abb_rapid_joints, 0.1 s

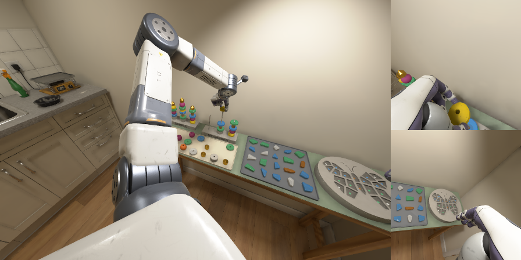R joints 117 15 -78 101 -98 101 -96, 477 31 424, 0 0 -100, 100 0 0, 96, tips 15 -12 123, 21 106 124, 4 106 125, -13 107 122, -28 104 102. L joints -28 128 -2 95 77 -53 129, 542 596 221, 33 -1 -95, -1 -100 1, 22, tips 15 -21 124, 15 -71 125, 6 -45 63, -10 -42 56, -22 -42 51. Torso joints 686. Base. Head 63 40. Camera 89 76 608, 35 68 -64, 89 -46 0
T_ROB_R: MoveAbsJ [116.6,15.1,-77.7,101.0,-98.2,101.2,-96.0], vmax, fine, tool0;
T_ROB_R: g_MoveTo 96.0;
T_ROB_R: Set_thumb [14.9,-12.0,123.1];
T_ROB_R: Set_index [21.1,105.6,124.2];
T_ROB_R: Set_middle [3.9,106.3,125.3];
T_ROB_R: Set_ring [-12.5,106.7,121.6];
T_ROB_R: Set_little [-28.1,104.4,102.2];
T_ROB_L: MoveAbsJ [-28.0,128.2,-1.8,94.9,76.8,-52.8,128.6], vmax, fine, tool0;
T_ROB_L: g_MoveTo 22.0;
T_ROB_L: Set_thumb [14.6,-21.2,124.2];
T_ROB_L: Set_index [14.9,-71.2,125.4];
T_ROB_L: Set_middle [6.2,-45.1,62.9];
T_ROB_L: Set_ring [-10.4,-42.3,56.0];
T_ROB_L: Set_little [-21.9,-41.6,51.2];
Set_torso [686.3];
Set_base [0.0,0.0,0.0];
Set_head [62.7,39.8];

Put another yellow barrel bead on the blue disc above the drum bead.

T_ROB_L: MoveAbsJ [-27.8,128.0,-2.1,95.1,76.5,-52.7,128.7], vmax, fine, tool0;
T_ROB_L: g_MoveTo 6.7;
T_ROB_L: Set_thumb [16.2,-32.5,122.2];
T_ROB_L: Set_index [17.0,-60.1,123.1];
T_ROB_L: Set_middle [6.2,-44.4,62.5];
T_ROB_L: Set_ring [-10.7,-42.5,55.6];
T_ROB_L: Set_little [-21.2,-40.7,52.0];
Set_base [-0.1,-0.2,0.0];
Set_head [62.6,39.7];
